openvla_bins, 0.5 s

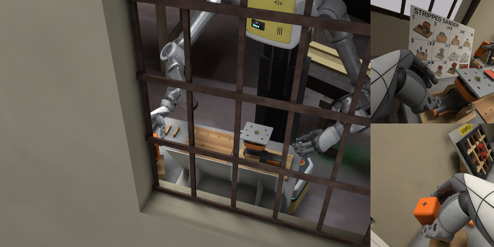R -126 73 1674, 4 97 -23, -100 5 1, 41, tips 14 20 134, 25 77 136, 6 78 136, -11 78 131. L 435 75 1695, -68 16 71, 51 -59 62, 27, tips 15 -29 134, 24 -72 136, 6 -72 135, -11 -73 131. Base. Camera 1358, -4 -74 -67

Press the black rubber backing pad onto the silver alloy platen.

128 128 128 128 128 128 154 127 123 128 128 137 128 128 136 128 128 136 128 128 128 128 128 128 128 66 128 128 128 128 128 128 128 128 128 128 128 128 128 128 128
